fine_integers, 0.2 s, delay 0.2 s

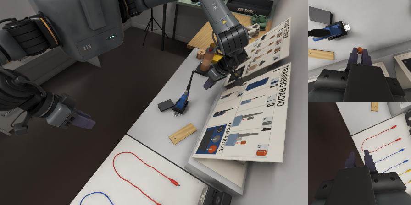R 403 -263 274, 18 40 -90, 98 -3 18, 26. L 561 279 161, -21 2 -98, 27 96 -4, 15. Base. Camera 717 -269 673, -43 43 -80, 71 71 0
40342,-26327,27354,-20476,-20740,-6328,2630,56116,27910,16139,-4055,-28983,202,1520,0,0,0

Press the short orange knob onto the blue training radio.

40329,-26334,27350,-20471,-20737,-6330,2630,59617,23569,22086,-14673,-26124,-1688,30,0,0,0
